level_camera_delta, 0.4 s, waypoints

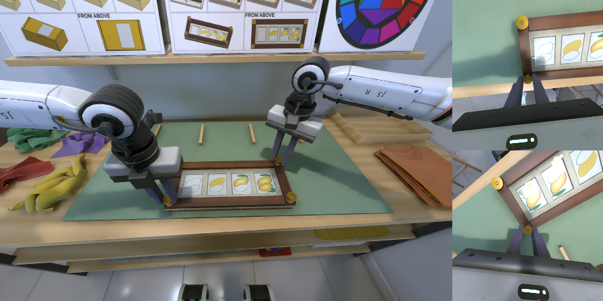R 176 374 328, 0 100 0, -79 1 62, 23. L -156 374 189, 0 100 0, 100 0 9, 25. Base. Head 0 46. Camera 442, 0 72 70, 100 0 0

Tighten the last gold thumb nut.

R500500500500602500477 L500500500500586500475 B500500500
